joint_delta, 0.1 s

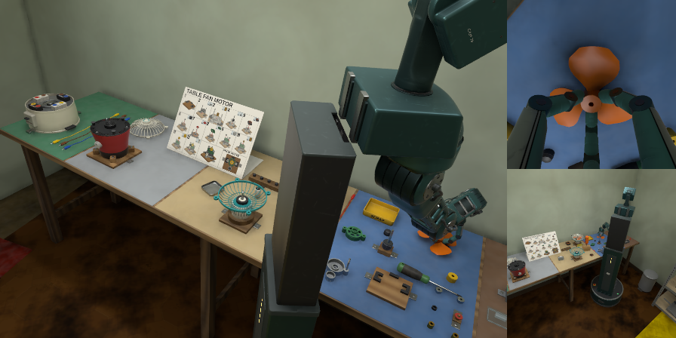R joints -37 40 47 32 -60 125, 494 372 827, 0 0 -100, -14 -99 0, 23, tips 0 -20 152, 17 10 152, -17 10 152. Torso joints 713. Base. Camera -268 -605 1747, 5 83 -56, 100 -1 7

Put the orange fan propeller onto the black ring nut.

R498468597487462528485t500513495i485491492m515491492 B500500500
